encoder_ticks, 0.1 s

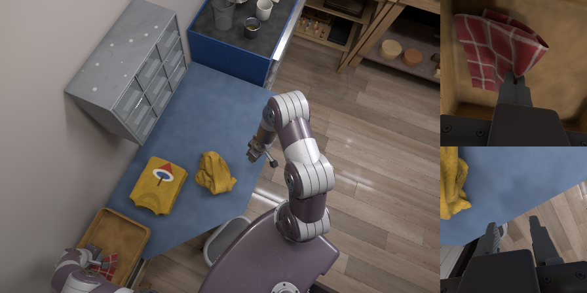R joints 30 36 32 111 -27 0 -3, 315 -335 923, 1 0 -100, 0 -100 0, 44. L joints 28 83 -4 68 -5 33 -4, 494 430 841, -3 4 -100, 34 -94 -5, 3. Torso joints 839. Base. Camera 205 1 1957, 23 -23 -94, -71 -70 0
2391,2455,2416,3316,1742,2045,2012,44,2366,2996,2007,2819,1990,2420,2008,3,839,0,0,2048

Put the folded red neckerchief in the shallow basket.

2391,2455,2416,3317,1742,2045,2012,44,2328,3020,2011,2799,1949,2412,2081,0,839,0,0,2048
